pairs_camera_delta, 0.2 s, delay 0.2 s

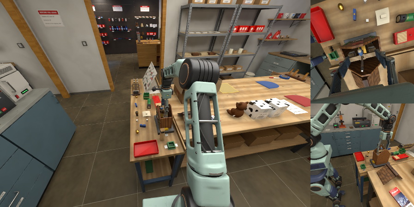R 71 36 832, -1 78 62, -17 -61 77, 91. Base. Camera 739, 0 -78 -62

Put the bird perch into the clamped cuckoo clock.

position x=+0 y=+6 z=+5 rotation rx=+0.1 ry=+0.0 rz=-0.1 grip=-9 | base forward=+0 left=+0 turn_left=+0.0
